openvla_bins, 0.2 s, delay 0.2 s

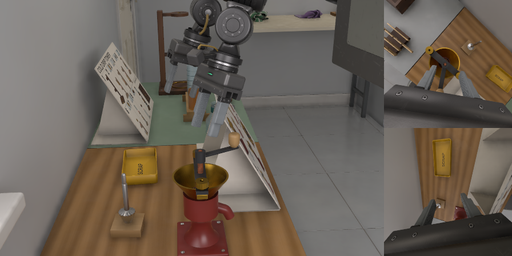R -29 -97 1158, -30 90 31, 90 15 42, 60. L 27 -4 930, -27 94 19, -50 -31 81, 55. Base. Camera 618, -3 -93 -38

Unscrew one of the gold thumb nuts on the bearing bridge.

128 128 128 128 128 128 139 126 147 129 128 128 128 107 128 128 128
